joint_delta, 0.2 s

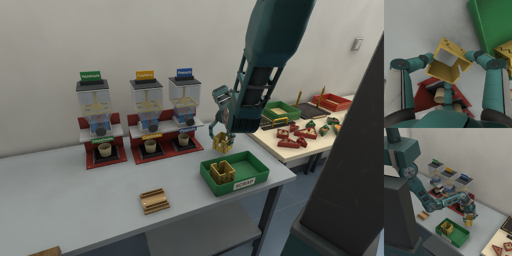R joints 42 14 77 -29 -61 -131, 372 -319 93, 0 0 -100, -13 99 0, 74, tips 0 -41 152, 41 24 152, -41 24 152. Torso joints 798. Base. Camera -94 402 611, 60 -64 -49, -71 -70 4

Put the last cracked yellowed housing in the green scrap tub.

R509470605504420487485t500504499i480490496m520490496 B500500500
